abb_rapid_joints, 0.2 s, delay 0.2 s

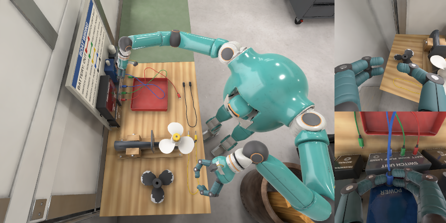R joints 49 74 -8 72 67 -89 -62, 555 -575 155, 35 -6 -93, 48 87 12, 8, tips 0 -14 129, 12 10 130, -12 12 131. L joints 97 68 -49 117 -117 86 -46, 565 161 358, 77 -9 -63, -32 -92 -25, 25, tips 0 22 129, 12 -21 130, -12 -21 130. Torso joints 457. Base. Camera 663 128 1063, -21 -34 -92, -83 55 -1
T_ROB_R: MoveAbsJ [49.4,73.8,-8.0,71.5,67.1,-88.9,-61.9], vmax, fine, tool0;
T_ROB_R: g_MoveTo 8.4;
T_ROB_R: Set_thumb [0.0,-14.5,129.3];
T_ROB_R: Set_index [11.5,10.5,130.1];
T_ROB_R: Set_middle [-11.5,11.6,131.1];
T_ROB_L: MoveAbsJ [97.4,68.1,-48.7,117.4,-117.1,85.6,-45.7], vmax, fine, tool0;
T_ROB_L: g_MoveTo 25.3;
T_ROB_L: Set_thumb [0.0,21.8,129.1];
T_ROB_L: Set_index [11.5,-20.6,130.1];
T_ROB_L: Set_middle [-11.5,-20.6,130.2];
Set_torso [457.3];
Set_base [0.0,0.0,0.0];

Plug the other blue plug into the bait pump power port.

T_ROB_R: MoveAbsJ [50.6,73.4,-8.4,70.0,66.7,-88.7,-62.7], vmax, fine, tool0;
T_ROB_R: g_MoveTo 11.7;
T_ROB_R: Set_thumb [0.0,-17.2,129.4];
T_ROB_R: Set_index [11.5,12.5,130.3];
T_ROB_R: Set_middle [-11.5,13.5,131.2];
T_ROB_L: MoveAbsJ [97.3,67.9,-48.8,117.2,-117.2,85.6,-45.7], vmax, fine, tool0;
T_ROB_L: g_MoveTo 25.5;
T_ROB_L: Set_thumb [0.0,21.5,129.0];
T_ROB_L: Set_index [11.5,-20.7,130.1];
T_ROB_L: Set_middle [-11.5,-20.7,130.1];
Set_base [-0.2,0.2,0.0];
